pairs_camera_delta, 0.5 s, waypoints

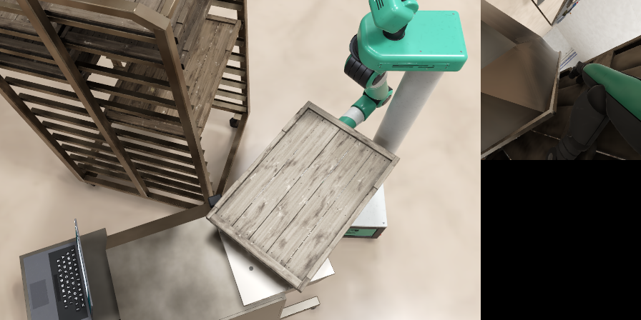R 222 152 1793, -75 43 -50, 62 71 -32, 119, tips 22 -45 130, 30 160 130, 5 160 131. Camera 2758, -4 -43 -90

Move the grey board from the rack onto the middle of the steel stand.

position x=+1 y=+19 z=+38 rotation rx=-2.3 ry=-2.7 rz=+1.5 grip=-1 thumb thumb_x=-9 thumb_y=+1 thumb_z=+0 index index_x=+0 index_y=+0 index_z=+0 middle middle_x=-5 middle_y=-2 middle_z=+1
